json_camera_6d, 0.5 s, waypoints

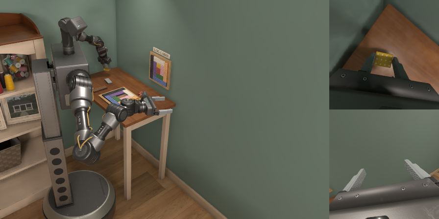R 8 -25 1511, 93 -7 35, 33 56 -76, 110. L -526 -387 2634, 9 60 79, 91 28 -31, 48. Base. Camera 1224, 7 -84 -54
{"right": {"position": [0.008, -0.025, 1.511], "rotation": [0.143, -0.827, -0.544, 0.326, 0.558, -0.763], "gripper": 0.110}, "left": {"position": [-0.526, -0.387, 2.634], "rotation": [0.409, -0.748, 0.523, 0.909, 0.279, -0.311], "gripper": 0.048}, "base": [0.000, 0.000, 0.000]}

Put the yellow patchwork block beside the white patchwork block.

{"right": {"position": [0.008, -0.024, 1.511], "rotation": [0.143, -0.827, -0.544, 0.326, 0.558, -0.763], "gripper": 0.110}, "left": {"position": [-0.431, -0.298, 2.484], "rotation": [0.577, -0.684, 0.447, 0.808, 0.401, -0.431], "gripper": 0.035}, "base": [0.000, 0.000, 0.000]}
